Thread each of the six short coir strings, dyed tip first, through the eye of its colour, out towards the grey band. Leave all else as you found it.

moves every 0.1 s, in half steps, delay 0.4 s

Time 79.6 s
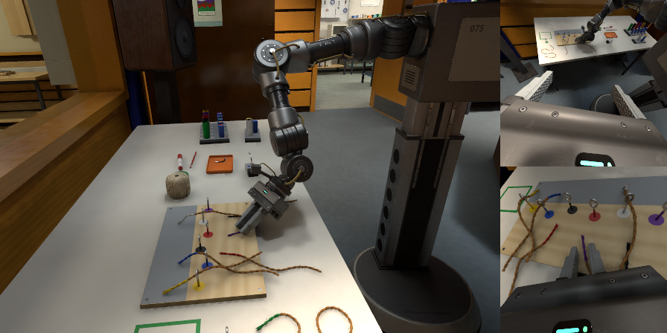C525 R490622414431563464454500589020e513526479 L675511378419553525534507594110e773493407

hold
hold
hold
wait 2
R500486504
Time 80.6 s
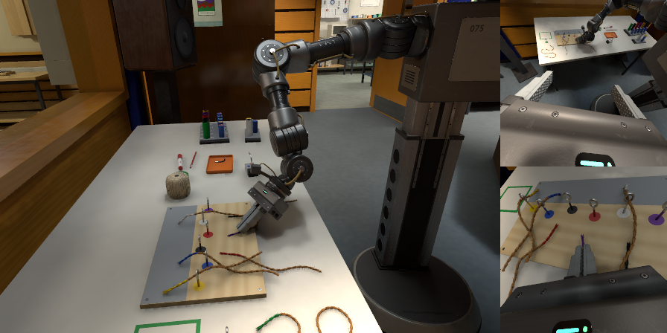C525 R490621415431563464454500589003e513526479 L675511378419553525534507594110e773493407

R494482582500516502500
R493500592500518500500
R493504592500518500500
R493506586500518500500
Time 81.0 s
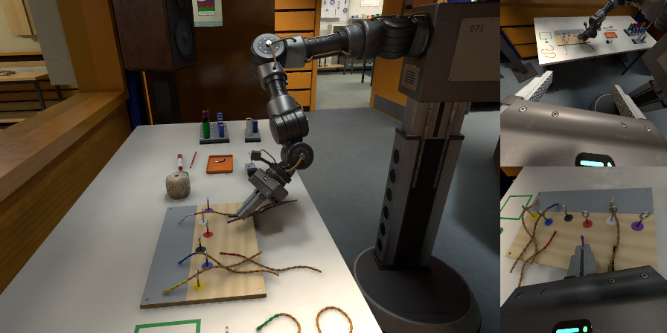C525 R489612422430563467458500591003e511521487 L675511378419553525534507594110e773493407

R492504574500516500500
R486506549
R482506525502506500500
R485504509
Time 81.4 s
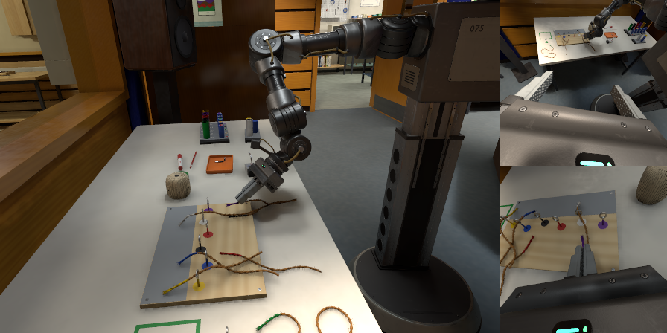C525 R488612440426563476470501595003e510519495 L675511378419553525534507594110e773493407

hold
hold
hold
hold
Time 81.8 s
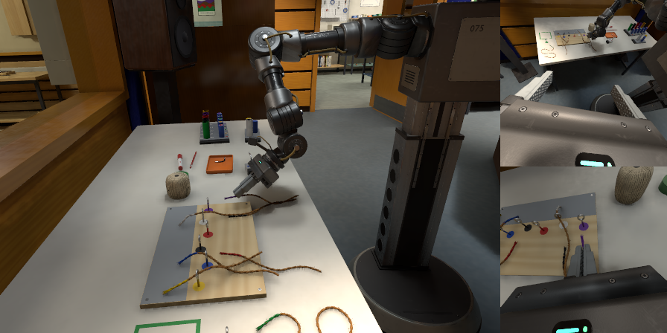C525 R485614447425563480475500597003e510518498 L675511378419553525534507594110e773493407

hold
R486500497
R472500494
R464498493
R468498494
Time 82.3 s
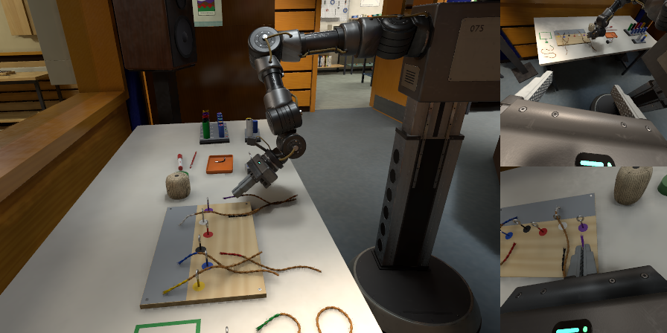C525 R485613447425563480475500597003e510518498 L675511378419553525534507594110e773493407

R474498496
R482500497
hold
hold
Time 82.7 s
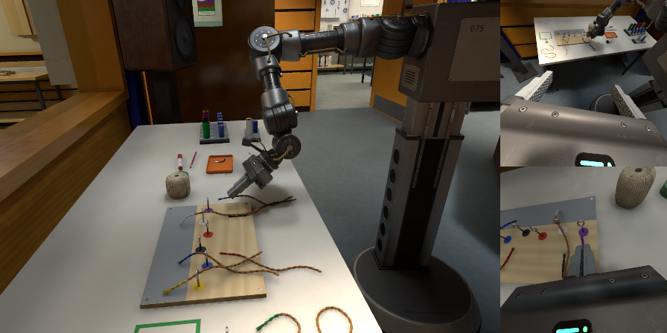C525 R479613445425563481475500597003e510517499 L675511378419553525534507594110e773493407

hold
hold
hold
R494500500
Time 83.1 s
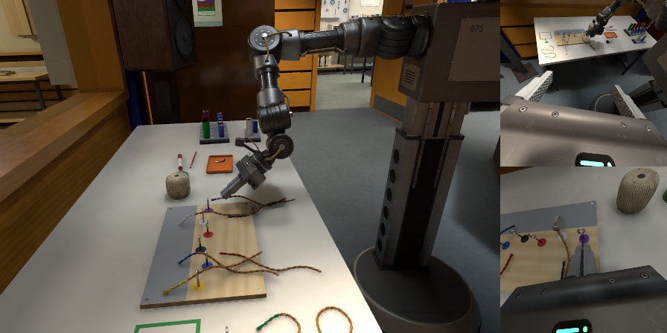C525 R477613445425563480475500597003e510517499 L675511378419553525534507594110e773493407

R490500499
R488500497
R488498497
R488500497
R488500499
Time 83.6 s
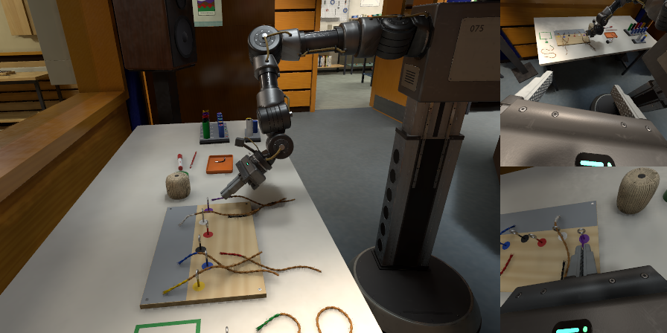C525 R476613445425563480475500597003e510517499 L675511378419553525534507594110e773493407

R488500499
R488498499
hold
hold
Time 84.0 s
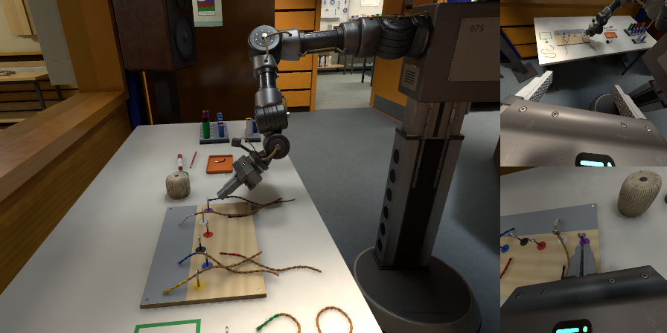C525 R474613444425563480475500597003e510517500 L675511378419553525534507594110e773493407

R500500500
hold
hold
hold
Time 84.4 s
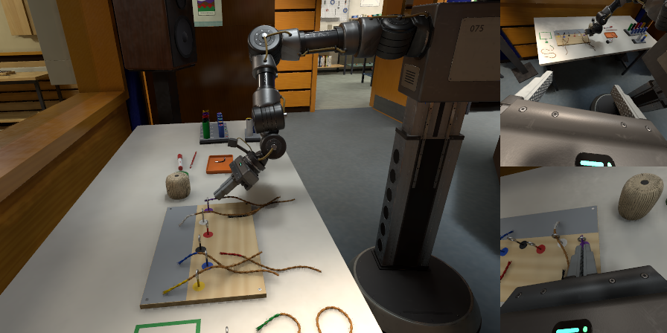C525 R472613444425563480475500597003e510517500 L675511378419553525534507594110e773493407

hold
R492500497
R484500495
R478500494
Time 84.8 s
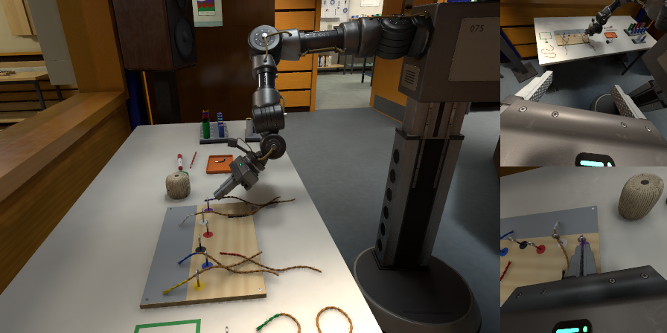C525 R472613444425563480475500597003e510517500 L675511378419553525534507594110e773493407

R480500494500500500529
R486500497
hold
hold
